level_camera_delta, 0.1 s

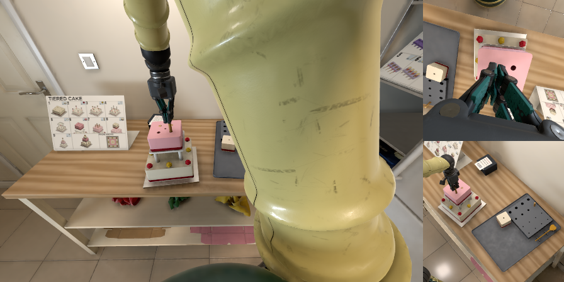R -168 316 552, 0 100 1, -100 -1 6, 2. Base. Head -37 38. Camera 616, 0 62 78, 100 0 0

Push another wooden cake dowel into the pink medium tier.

R500516500500500500498 B500500500 E501500
